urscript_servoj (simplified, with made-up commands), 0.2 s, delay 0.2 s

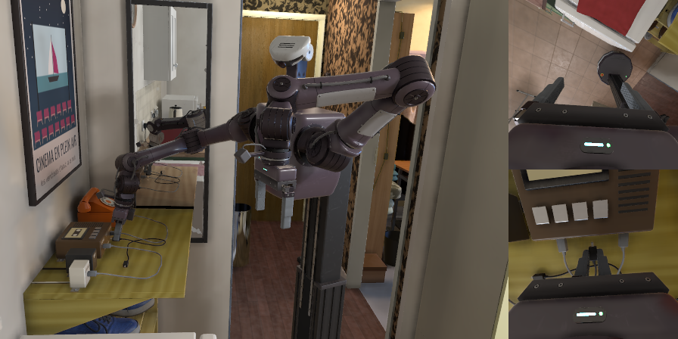R joints 53 56 -64 78 -69 -25 123, 544 -385 48, 19 -7 -98, -37 -93 0, 14. L joints 18 134 0 131 -73 44 131, 319 356 376, 0 0 -100, 0 -100 0, 110. Torso joints 938. Base. Camera 797 1174 732, -45 -86 -26, -89 45 5
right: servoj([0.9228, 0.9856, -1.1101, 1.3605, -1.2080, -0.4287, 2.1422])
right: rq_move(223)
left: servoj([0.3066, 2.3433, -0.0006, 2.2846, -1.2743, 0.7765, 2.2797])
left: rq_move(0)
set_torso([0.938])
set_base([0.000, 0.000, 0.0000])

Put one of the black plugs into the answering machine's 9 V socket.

right: servoj([0.9212, 0.9840, -1.1117, 1.3551, -1.2016, -0.4293, 2.1337])
right: rq_move(255)
left: servoj([0.3053, 2.3434, -0.0002, 2.2838, -1.2741, 0.7764, 2.2796])
